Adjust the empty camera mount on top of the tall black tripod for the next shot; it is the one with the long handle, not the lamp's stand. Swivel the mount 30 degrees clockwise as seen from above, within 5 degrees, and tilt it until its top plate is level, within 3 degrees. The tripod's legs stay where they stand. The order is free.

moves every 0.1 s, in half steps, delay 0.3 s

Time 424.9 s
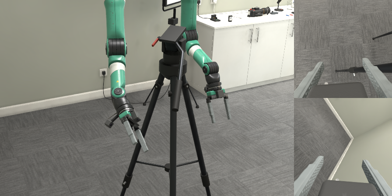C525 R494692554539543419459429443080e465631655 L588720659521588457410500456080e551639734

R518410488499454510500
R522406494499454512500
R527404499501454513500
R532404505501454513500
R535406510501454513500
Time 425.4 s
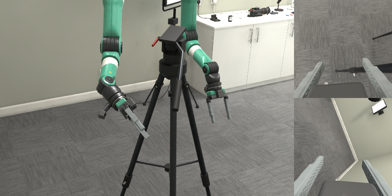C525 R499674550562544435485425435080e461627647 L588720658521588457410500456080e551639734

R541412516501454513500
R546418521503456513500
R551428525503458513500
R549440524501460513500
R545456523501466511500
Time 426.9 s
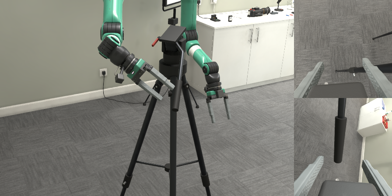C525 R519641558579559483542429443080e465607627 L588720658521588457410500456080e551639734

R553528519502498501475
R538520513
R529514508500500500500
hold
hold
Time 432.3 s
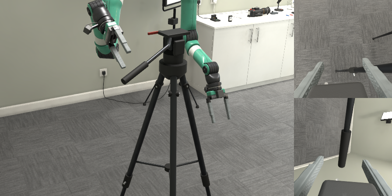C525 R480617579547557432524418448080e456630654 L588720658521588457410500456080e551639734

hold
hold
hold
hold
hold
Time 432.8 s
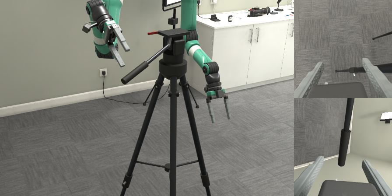C525 R480616579547557432524418448080e455630654 L588720658521588457410500456080e551639734

hold
hold
hold
hold
hold
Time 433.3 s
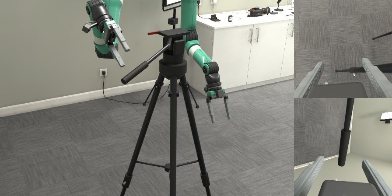C525 R480616579547557432524418448080e455630654 L588720658521588457410500456080e551639734

done
